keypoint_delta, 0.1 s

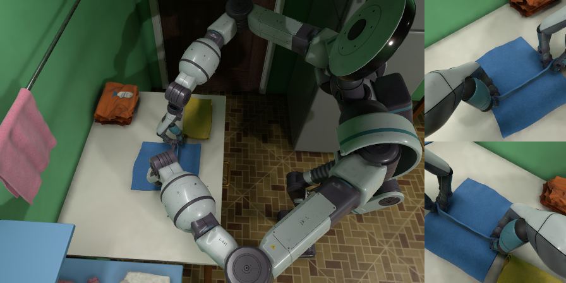R -142 1142 817, 39 90 -18, -92 39 -4, 0, tips 21 43 154, 28 64 155, 6 62 154. L -152 1141 627, 44 89 13, 90 -41 -16, 0, tips 18 -47 153, 29 -63 154, 5 -63 155. Base. Camera 1963, 1 81 59, 100 -1 0

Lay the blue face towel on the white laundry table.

R500500500517492501483507499t500491499i502517501m500520501 L499500499515493498484507503t504514500i501483501m501485500 B500500500
